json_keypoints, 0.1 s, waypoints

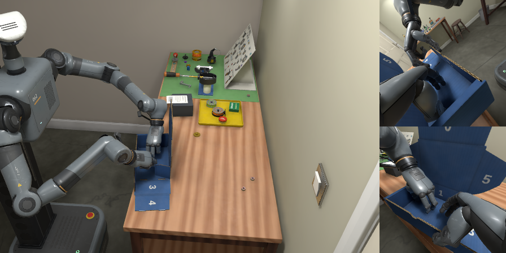R 511 -56 866, -20 45 -87, 96 27 -8, 52, tips 17 12 124, 27 80 125, 6 81 124, -13 40 62. L 543 58 819, 3 -2 -100, 4 100 -2, 57, tips 14 -8 123, 27 -83 125, 6 -82 124, -13 -40 63. Base. Camera 749 -1129 1893, -3 80 -61, 100 5 3
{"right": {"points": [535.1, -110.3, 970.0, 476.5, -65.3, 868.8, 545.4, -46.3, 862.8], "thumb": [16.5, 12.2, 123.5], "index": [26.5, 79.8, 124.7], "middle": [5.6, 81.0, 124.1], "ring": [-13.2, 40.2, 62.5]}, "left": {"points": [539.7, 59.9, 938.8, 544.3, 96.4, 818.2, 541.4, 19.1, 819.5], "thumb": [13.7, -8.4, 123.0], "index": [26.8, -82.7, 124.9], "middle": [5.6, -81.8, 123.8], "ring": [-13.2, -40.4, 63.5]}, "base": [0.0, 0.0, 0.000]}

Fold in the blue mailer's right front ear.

{"right": {"points": [534.3, -127.0, 980.0, 482.7, -71.9, 880.5, 549.6, -56.6, 878.1], "thumb": [17.4, 13.2, 123.7], "index": [26.9, 79.1, 124.7], "middle": [5.6, 80.2, 124.0], "ring": [-13.1, 40.1, 62.1]}, "left": {"points": [539.6, 63.3, 924.8, 541.9, 90.1, 803.6, 539.6, 26.4, 806.2], "thumb": [16.7, -13.1, 124.2], "index": [27.0, -82.8, 124.9], "middle": [5.6, -83.6, 124.0], "ring": [-13.2, -40.4, 61.9]}, "base": [0.0, 0.0, -0.001]}
